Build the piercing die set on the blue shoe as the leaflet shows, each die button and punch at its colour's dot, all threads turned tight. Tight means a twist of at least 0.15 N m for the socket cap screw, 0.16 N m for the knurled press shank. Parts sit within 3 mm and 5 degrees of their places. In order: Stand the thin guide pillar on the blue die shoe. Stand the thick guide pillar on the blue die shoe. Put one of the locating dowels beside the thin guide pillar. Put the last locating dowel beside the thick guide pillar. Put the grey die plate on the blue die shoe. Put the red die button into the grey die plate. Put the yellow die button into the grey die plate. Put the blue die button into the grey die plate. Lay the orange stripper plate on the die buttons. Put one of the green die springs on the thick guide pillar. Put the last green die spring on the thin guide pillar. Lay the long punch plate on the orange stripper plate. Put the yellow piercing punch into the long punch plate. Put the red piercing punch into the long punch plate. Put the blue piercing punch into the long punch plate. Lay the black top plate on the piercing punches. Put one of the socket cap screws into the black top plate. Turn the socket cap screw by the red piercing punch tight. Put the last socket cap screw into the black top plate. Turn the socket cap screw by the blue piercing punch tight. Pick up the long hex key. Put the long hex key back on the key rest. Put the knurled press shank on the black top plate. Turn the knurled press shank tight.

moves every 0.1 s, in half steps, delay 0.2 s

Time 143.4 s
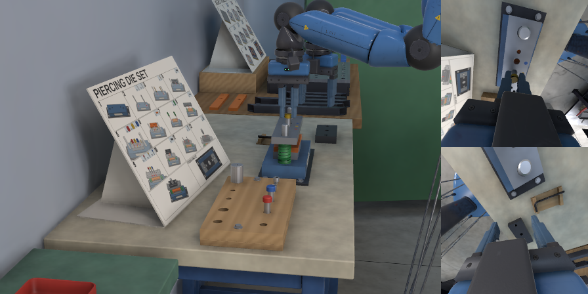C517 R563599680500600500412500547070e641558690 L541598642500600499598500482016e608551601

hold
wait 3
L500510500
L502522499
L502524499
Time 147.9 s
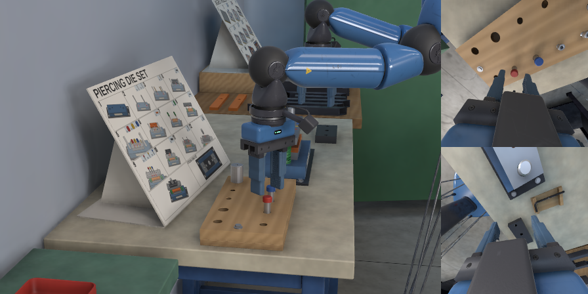C517 R563599680500600500412500547070e641558690 L522610547500600500577500564040e598547570

L503522501
L500520500
L500512500
hold
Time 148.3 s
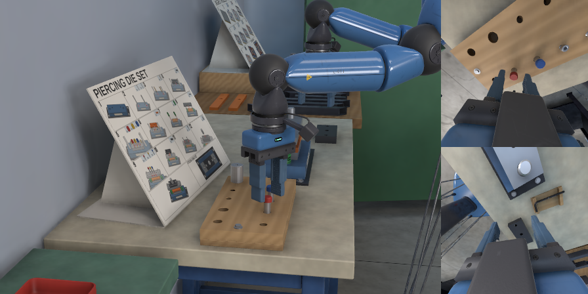C517 R563599680500600500412500547070e641558690 L522614547500600500577500564040e598547570

L500500500
L500500500500500500460
hold
hold
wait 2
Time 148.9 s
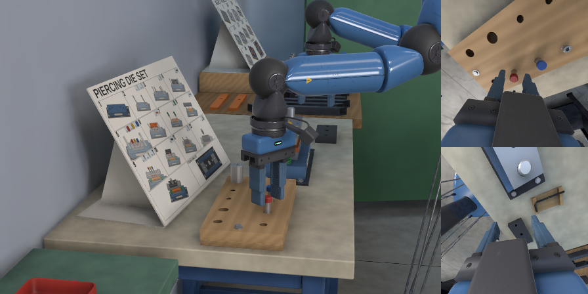C517 R563599680500600500412500547070e641558690 L522615547500600500577500564033e598547570

hold
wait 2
L500474500
L499448503500502500500
L501438513500504500500
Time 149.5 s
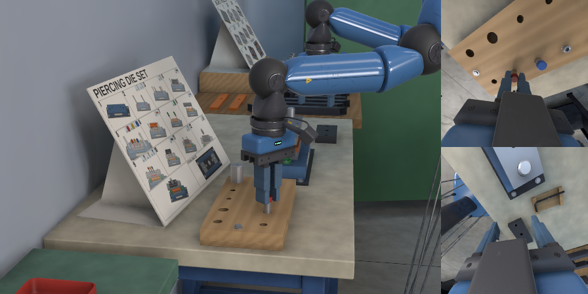C517 R563599680500600500412500547070e641558690 L522615547500600500577500564016e598547570

L501440530500508500500
L500446551500514500500
L499454573499520498500
L500460591501524497500
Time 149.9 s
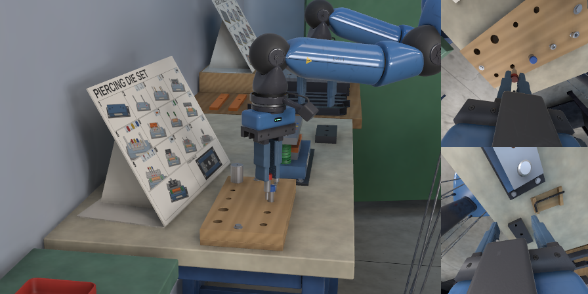C517 R563599680500600500412500547070e641558690 L522603550499600500579501561016e599548572

L501466599502526499500
L501472604500526500500
L504474605500528500500
L508476604502528499500
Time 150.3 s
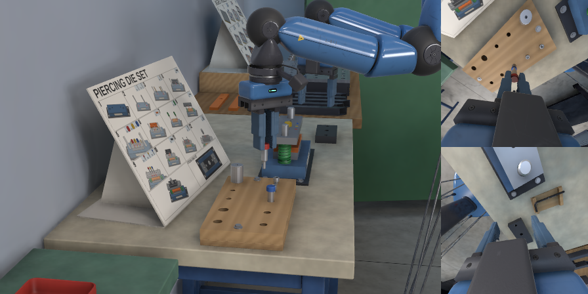C517 R563599680500600500412500547070e641558690 L522594569500600500589500546016e600549578

L511478605502528499500
L513480604502530499500
L518482605502530499500
L526486603501530502500
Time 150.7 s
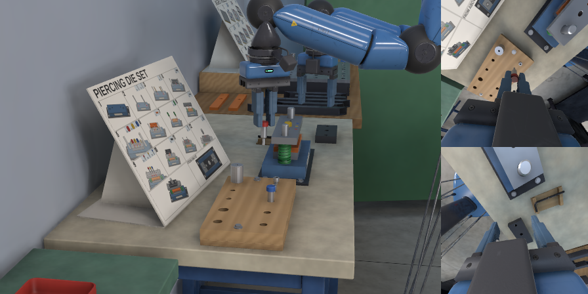C517 R563599680500600500412500547070e641558690 L523589592500600499596500526016e600549586

L534488601501530502500
L542494598502530499500
L546498594502528499500
L545506576500524500500
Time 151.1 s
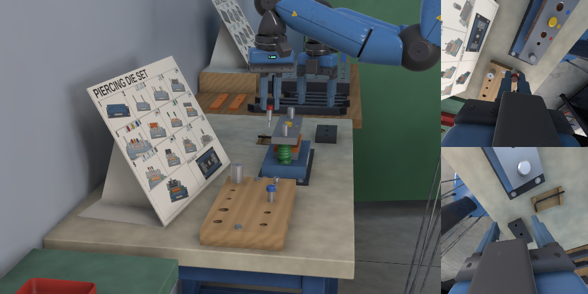C517 R563599680500600500412500547070e641558690 L528586615499600499600501503016e602550593

L536516557500518500500
L524526537502512499500
L515528521502508499500
L508518509
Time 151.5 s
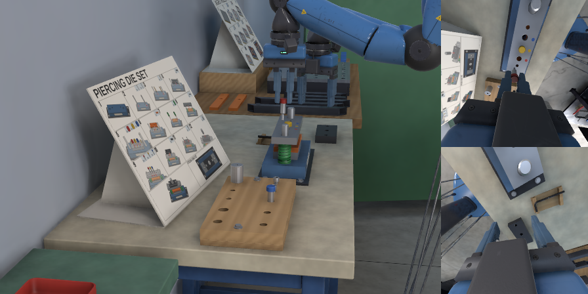C517 R563599680500600500412500547070e641558690 L537587632500600499599500485016e607551599

hold
hold
hold
hold
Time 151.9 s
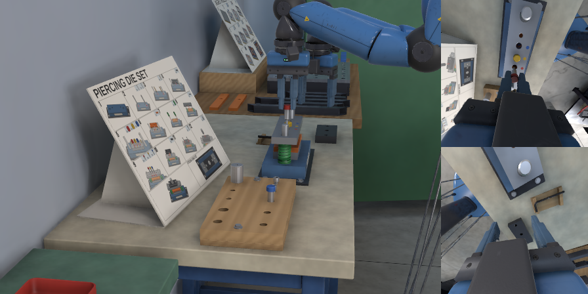C517 R563599680500600500412500547070e641558690 L539591635500600500598500481016e608551599

L500502500
L499506498499500498500
L501510497
L500510500
L500510500
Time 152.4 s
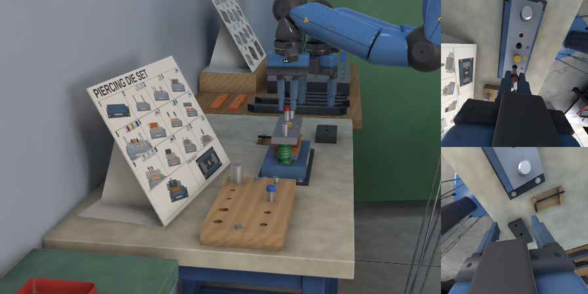C517 R563599680500600500412500547070e641558690 L539592635501600500598499481016e608551599

L500510500
L502510499
L502510499
L500510500
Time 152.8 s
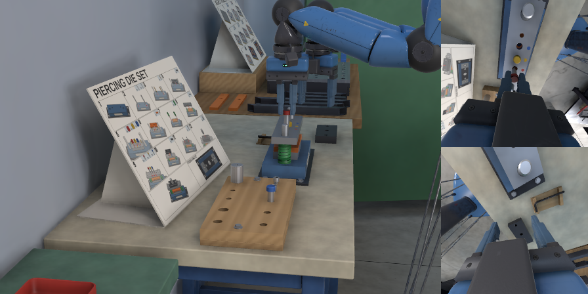C517 R563599680500600500412500547070e641558690 L539595635501600500598499481016e608551599

L500510500
L500510500
L500510500
L502508499
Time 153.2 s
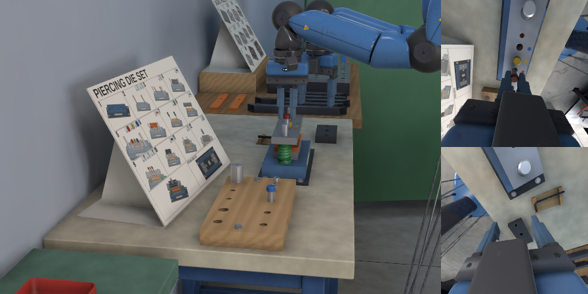C517 R563599680500600500412500547070e641558690 L539597635501600500598499481016e609551598

L502504499498500501500
hold
hold
L500510500
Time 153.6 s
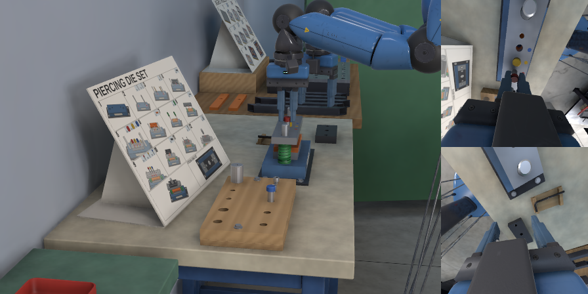C517 R563599680500600500412500547070e641558690 L540598635500600499598499481016e609552598

L501522502
L503522501
L500518500500500500512
hold
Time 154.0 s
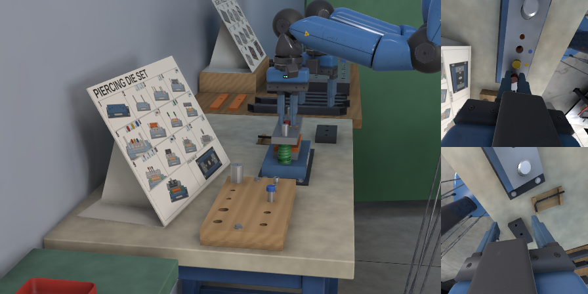C517 R563599680500600500412500547070e641558690 L540602635500600499598499481016e609552598

L500502500
hold
hold
hold
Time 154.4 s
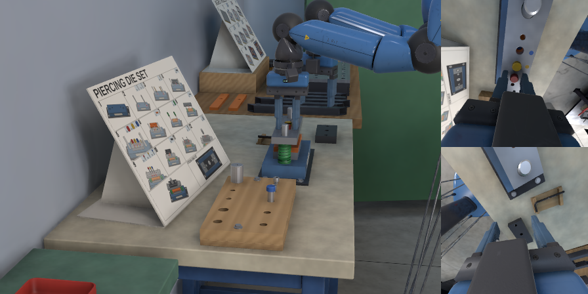C517 R563599680500600500412500547070e641558690 L540603635501600499598499481028e610552598

L501480497
L499462494500498500500
L497460483500494500500
L493468469500492500512
L489478446500486500500
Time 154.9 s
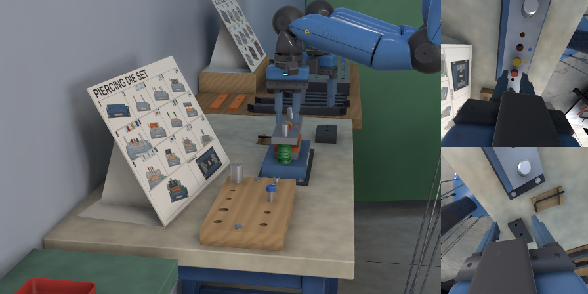C517 R563599680500600500412500547070e641558690 L539598634500600499598499483028e609552598

L485486428500480500500
L481494413500476500500
L481500405500474500500
L480504403500474500500
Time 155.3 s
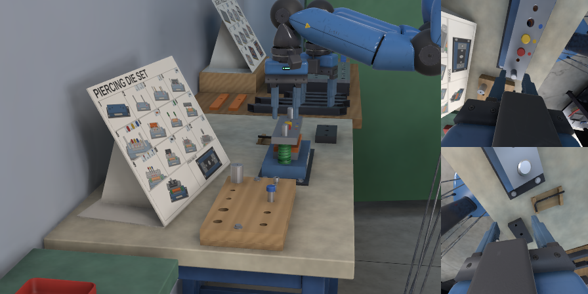C517 R563599680500600500412500547070e641558690 L537594621500600500600500495041e609552594

L480506403500474500500
L480510403498474501500
L481512405498474501500
L481514405500474500500
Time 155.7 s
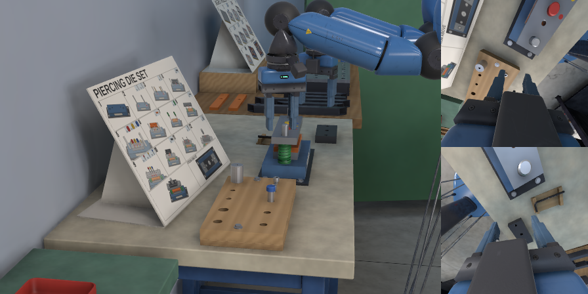C517 R563599680500600500412500547070e641558690 L532595599501600500599499515040e609553588

L478516404500474500500
L479520406498474501500
L482524411498474501500
L485530428498480501500
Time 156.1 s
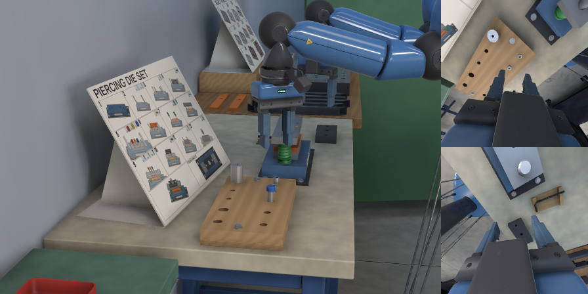C517 R563599680500600500412500547070e641558690 L528599578501600501594499535040e607552582

L488536444498486501500
L493540465498490501500
L496538481
L499522494500498500500
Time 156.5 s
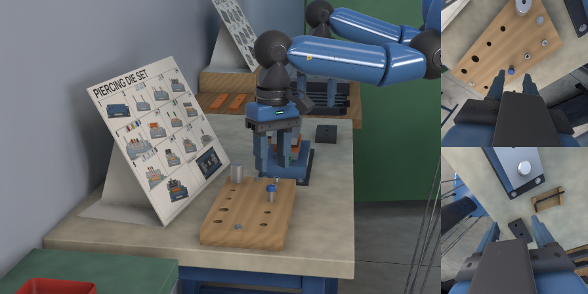C517 R563599680500600500412500547070e641558690 L525606563500600500588500548040e604551577

L500506500
hold
hold
hold
hold
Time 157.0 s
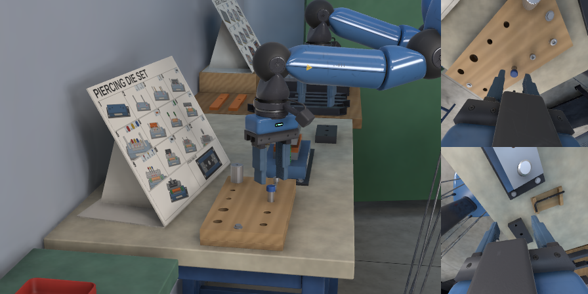C517 R563599680500600500412500547070e641558690 L525610562500600500587500549040e603550576

L500510500
L501520497
L499522498
L500518500
L500510500
